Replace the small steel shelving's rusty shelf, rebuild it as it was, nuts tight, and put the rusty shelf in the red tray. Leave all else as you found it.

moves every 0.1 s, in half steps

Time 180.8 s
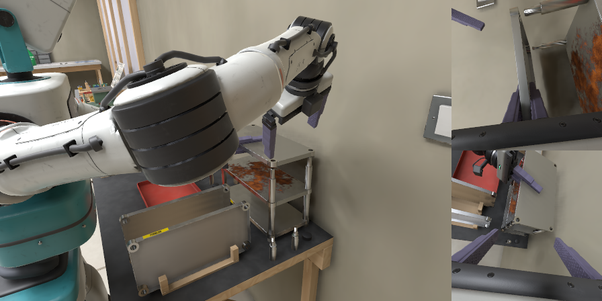C522 R536558404506582556582464544128e489516306 L528577453599490505509599505014e405571499

L499498498
hold
hold
L489472493496500508500e504474511
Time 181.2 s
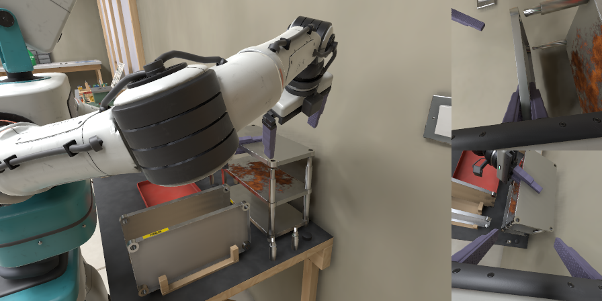C522 R536558404506582556582464544128e489516306 L528577453600492505508600505014e405571499

L478448484491500518500e507448523
L469440476487500525500
L466452473484500528500
L466458471484502528500
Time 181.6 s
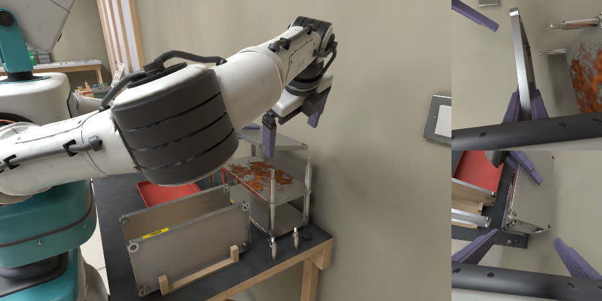C522 R536558404506582556582464544128e489516306 L521566448599513506487599493014e407559503

L464470471484504530500
L464480471486510529500
L466486471487516527500
L468488470487518527500
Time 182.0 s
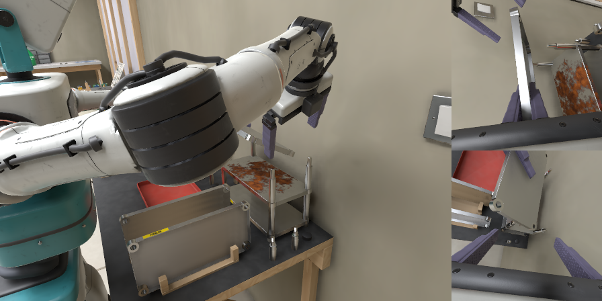C522 R536558404506582556582464544128e489516306 L513563442593537494463592485014e407547506

L468492470487518527500
L468494470489520526500e488452510
L468498472492520528500
L468498472494520527500
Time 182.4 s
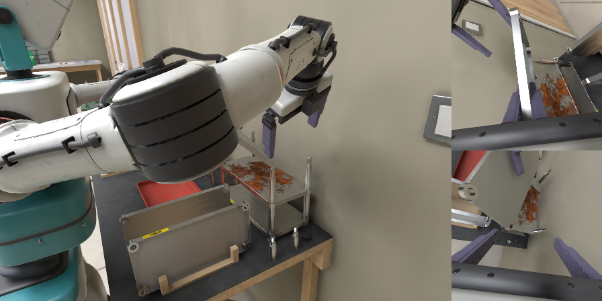C522 R536558404506582556582464544128e489515306 L506562435580555477441579486014e405536508

L468500470494520527500
L466500473496520526500
L466502473496520526500
L468502470498522526500
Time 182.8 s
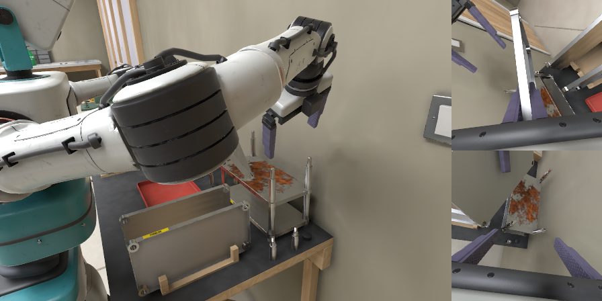C522 R536558404506582556582464544128e489515306 L498563429561570462423564494014e406531508

L466504471500522527500
L466502473500522527500
L466502473502522527500
L467504475504522526500
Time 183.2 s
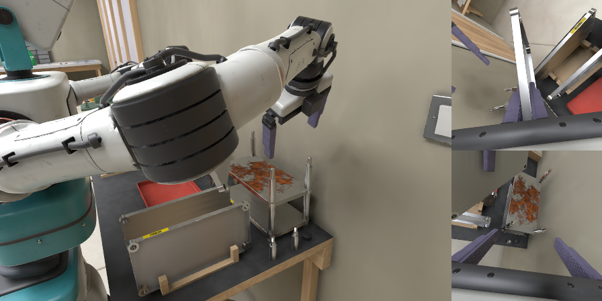C522 R536558404506582556582464544128e489515306 L491565422536581454411545510014e412529504

L469504474504524526500
L469504474504524526500
L468506477506524525500
L468506477507524523500
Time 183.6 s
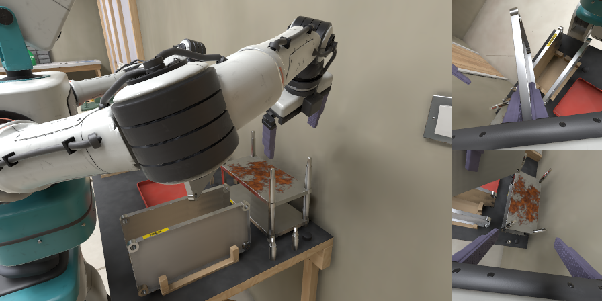C522 R536558404506582556582464544128e489515306 L484566417510588453408526529014e420528496

L469504476509524522500
L470506478512524524500
L472506477511526522500
L472508477512526519500
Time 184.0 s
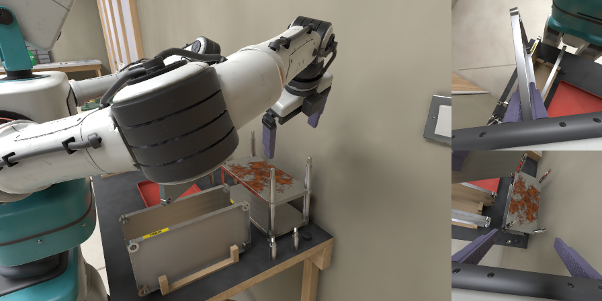C522 R536558404506582556582464544128e489515306 L477568412485590460413507549014e429526485

L472510477512526519500
L472512477510530513500e528494447
L473514473507534508500e521498454
L477520472505534503500e519504459
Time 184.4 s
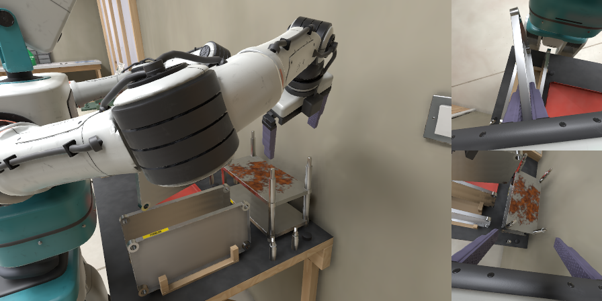C522 R536558404506582556582464544128e489516306 L471572406468591473427495569014e436526473

L478526469502534499500e518512463
L480538471500536500500e516518464
L481548472500534500500e515522466
L483566474500526500500e509532476
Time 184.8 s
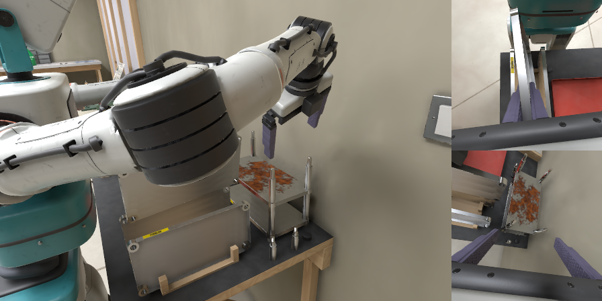C522 R536558404506582556582464544128e489516306 L467582399462591482448495585014e439530465

L488584476500516500500e510542478
Re500500500 L492596481500508500500e504550486
L496598489e500550494
L498588494e500542494
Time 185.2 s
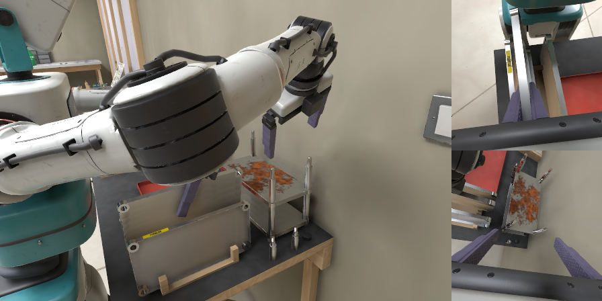C522 R536558404506582556582464544128e489516306 L465604396460591484453495588014e440541462

L499568498e500532494
L500534500e499518498
L500506500e500504500
Le499498503
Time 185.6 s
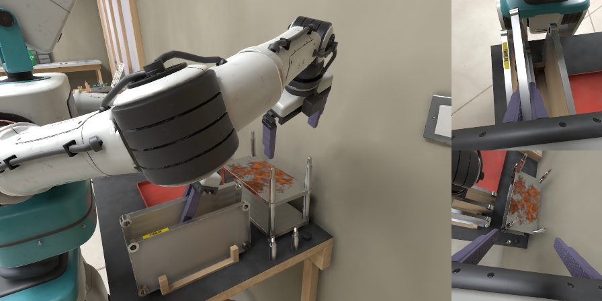C522 R536558404506582556582464544128e489516306 L465611396461591484453495588014e440545461

hold
L502498499
L502504499
L502512499499500503500
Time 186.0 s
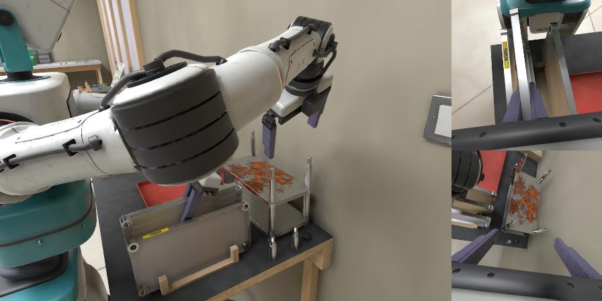C522 R536558404506582556582464544128e489516306 L465613396461591484453495588014e440546461

L502512499
L502506499
L503500497499500498500
L503500495496500495500
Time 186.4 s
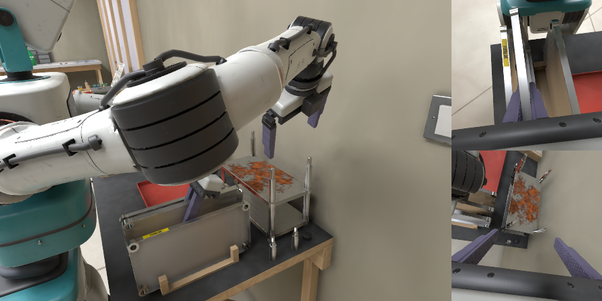C522 R536558404506582556582464544128e489516306 L465614395460590483453495588014e440547460

L500504500489500491500
L495508506482500489500
L497508505486500490500
L499508498
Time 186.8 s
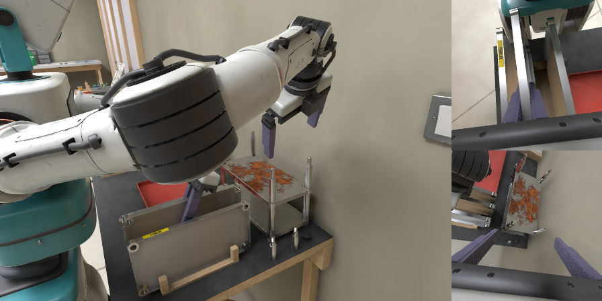C522 R536558405506582556582464544128e489516306 L465614397463589475452505588014e437549467

hold
hold
L500500494503502497500
L501492491508502500500
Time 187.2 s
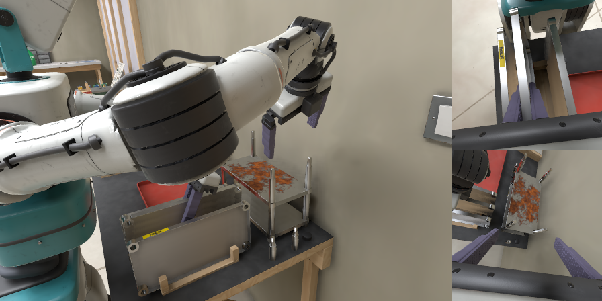C522 R536558404506582556582464544128e489516306 L465614397462590478452502588014e438549466

L503482491511502503500
L505476494509500503500
L502484499507500502500
hold
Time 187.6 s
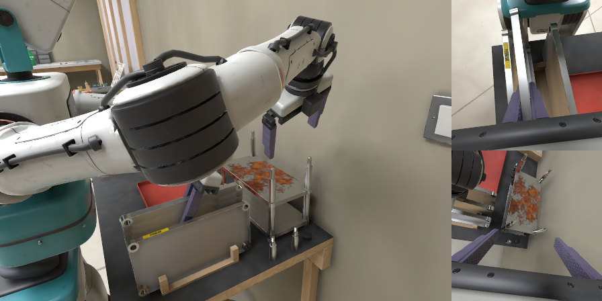C522 R536558404506582556582464544128e489516306 L465611395460590484453495588014e440546461

L500496500500500500500
hold
L500498500e502494499
L499506503e501496502
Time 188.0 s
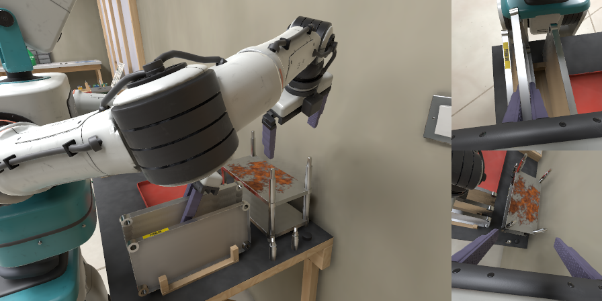C522 R536558404506582556582464544128e489516306 L465612395460590483453496588014e440546461

L499512504e499504503
L499512504e500506500
L501508502e500502500
L501502497499500498500
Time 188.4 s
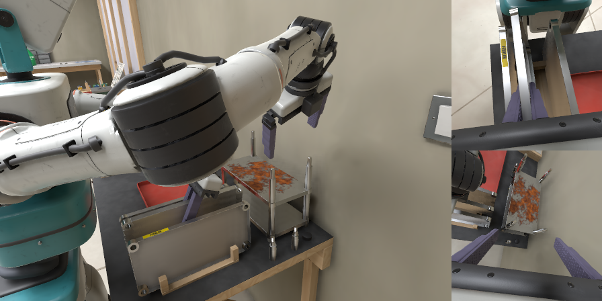C522 R536558404506582556582464544128e489516306 L465615396461590483453496588014e440547461

L503500497497500497500
L499500503490500495500
L496504508482500491500
L495502506
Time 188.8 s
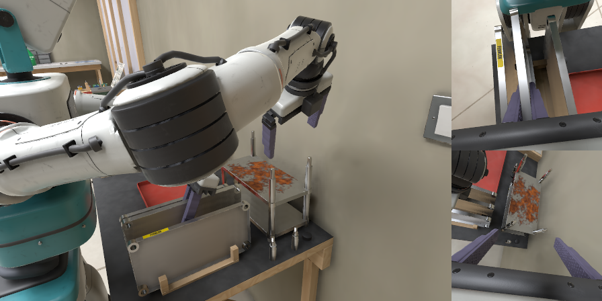C522 R536558404506582556582464544128e489516306 L464616397464590476453505588014e438549467

L498498501495500497500
hold
L501496497
L501498497497500499500
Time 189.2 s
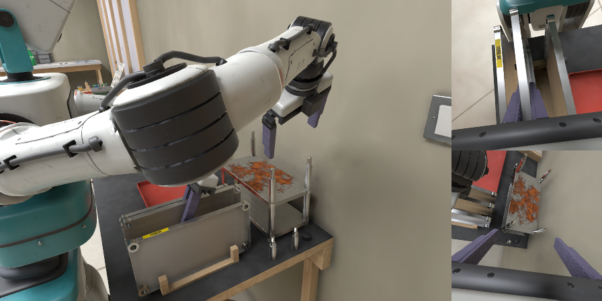C522 R536558404506582556582464544128e489516306 L464616397464590476453505588014e437549468

L501506502492500496500
L499516504490500495500
L499526503490500495500
L500530500
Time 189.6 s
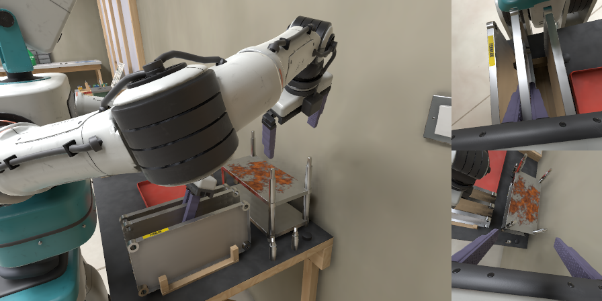C522 R536558404506582556582464544128e489516306 L464621398467590471453511588014e435553472

L499522498
L501510497
L501502497
hold
hold
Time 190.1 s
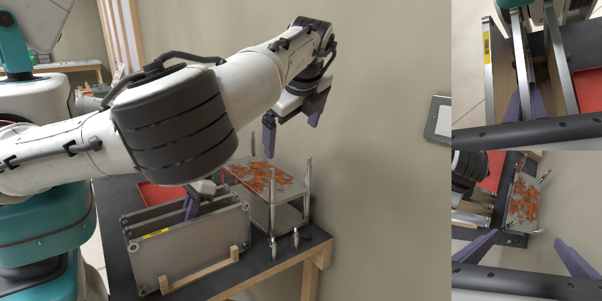C522 R536558404506582556582464544128e489516306 L464623398467590471453511588014e435555472

L501502497497500499526
hold
hold
hold
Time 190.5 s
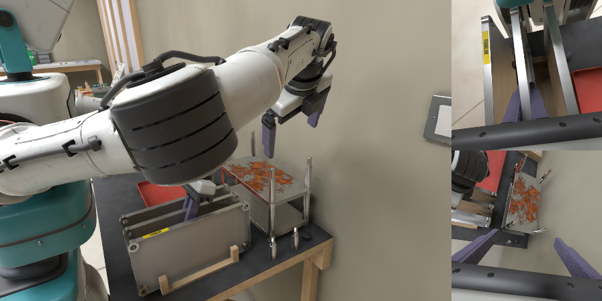C522 R536558404506582556582464544128e489516306 L464623398467590471453512588022e435555472

hold
hold
R499502504500502500486 L501496504
R496516520499512504500 L509476510
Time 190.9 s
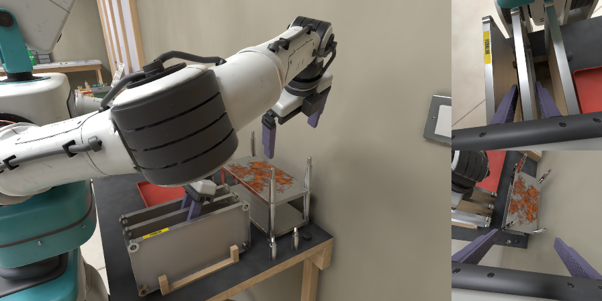C522 R536558405506582556583464543128e489516306 L464623398467590470453512588040e434555472

R494530540499522509468 L518450517e508464504
R493538552497530509500 L527426525
R491542557495534512476 L530412530
R489544560497534511500 L527422527
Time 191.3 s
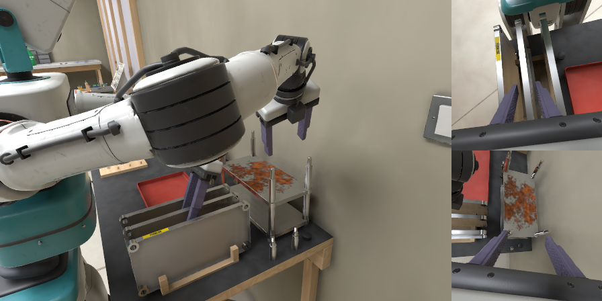C522 R534566415511584553592472525078e491515314 L470608403468590470453512587040e436546474

R491546557497534511482e508488554 L517436520
R491544557497534511500e506484561 L484438509505500496500
R491540557497534511482 L450434501512500490500
R489542558495534512500 L433430506513494490500
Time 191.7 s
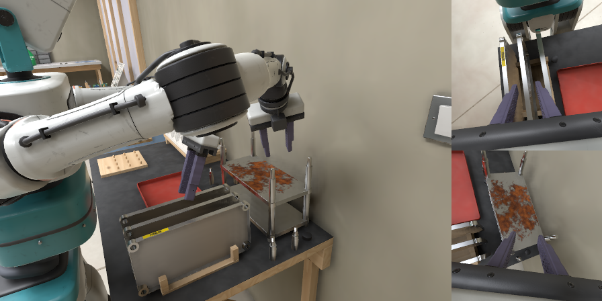C522 R532576428517587547598481501043e493513327 L466593406471592474454510588040e434537477

R489544558495534512493 L431428519515484493497e471444547
R491546557497536511500 L442428543518464498500e463436549
R489544558497536511500 L457432564522446504500e457440549
R489542558497534511500 L481444581522440504500e450446549
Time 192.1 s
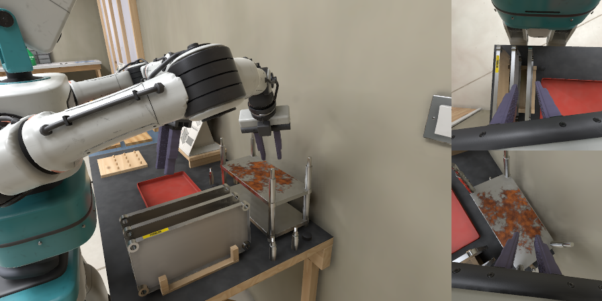C522 R530586441520590539596490475036e493514345 L454578414480596481433501574040e426525489

R489542558497534511500 L507458596521438502500
R489546558497534511500 L526472603520442502500
R489544558497534511500 L538484603517448501500
R489540554497532509500 L548494600515452500500
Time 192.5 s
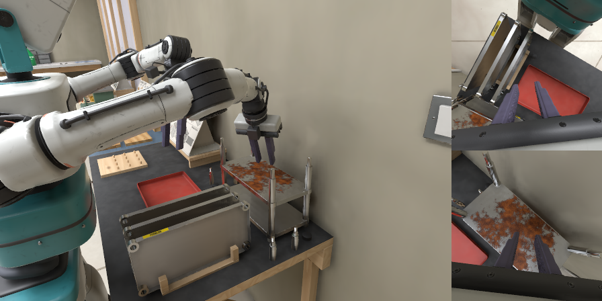C522 R528595454520593531587498450036e489520363 L459571436487598487407492537037e416518498

R491534545498526507500e470526570 L553498597512454498500e479488515
R493520525499514504500 L559504595511458496500e488490508
R498504507 L562508592511460496500e497500503
L563512589511460496500e503500497
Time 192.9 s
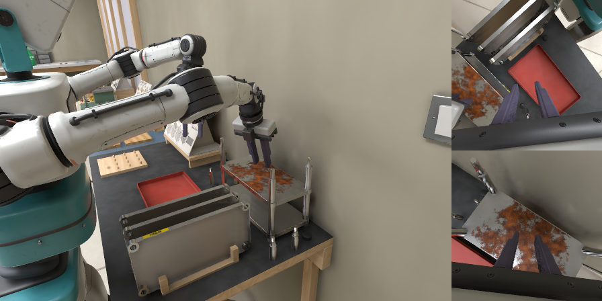C522 R526600460520594527580500440036e485523373 L472571457492599492400492504037e413517500

L565518589510460497500
L567522586509458495500
L567526582510458493500
L559528568510458493500
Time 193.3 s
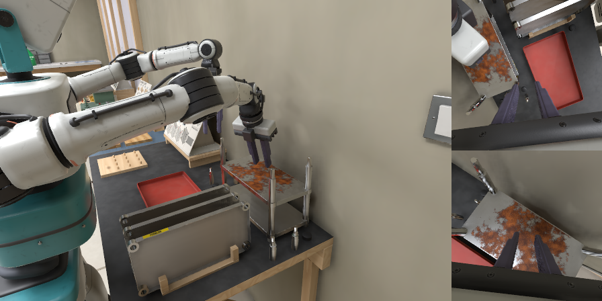C522 R526600460520594528580500440036e485523373 L486576477496600496404495471037e417519498

L545526549508460493500
R500500500500502500500 L525518526505474494500
L509508508503492497500
R500500500500500500500
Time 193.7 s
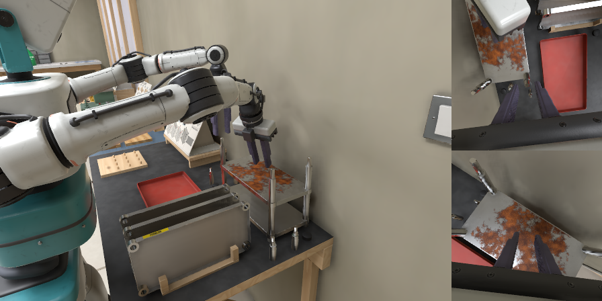C522 R526600460521594527580500439036e485523373 L492579484499600499412499453037e419521496

hold
R500502500
R502512499 L499510498
R502524499 L501522497e499504503
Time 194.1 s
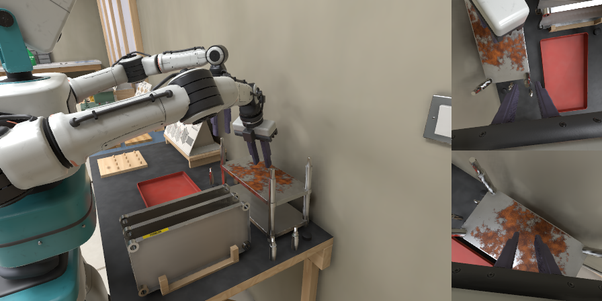C522 R526601460521594528580500440036e485524373 L492580483500600500412500453037e419521496

R501532502 L501544497e497512505
R501532502 L499562498
R501530502 L500572500
R503524501 L501568502
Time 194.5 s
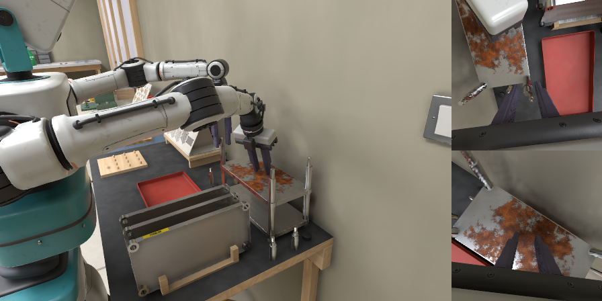C522 R527608461520594527580500440036e485528374 L492593483500600500412500453037e419526497

R503522501 L500558500
R503528501 L502546499
R503530501 L503528501
hold
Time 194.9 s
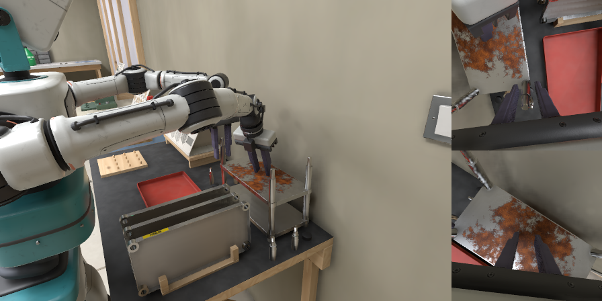C522 R527608461521594528580500440035e485529375 L492602483500600500412500453037e419531498

hold
L505502503500498500463
hold
hold
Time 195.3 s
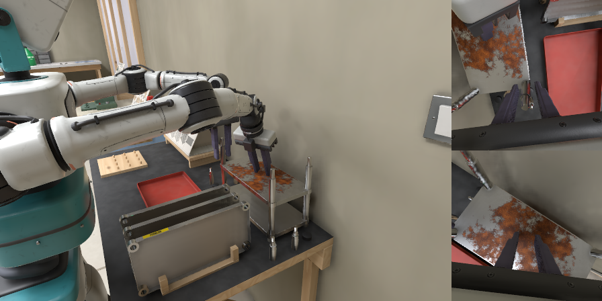C522 R527608461521594528580500440035e485529375 L492602483500600500412500453037e419531498

hold
hold
hold
L500502500
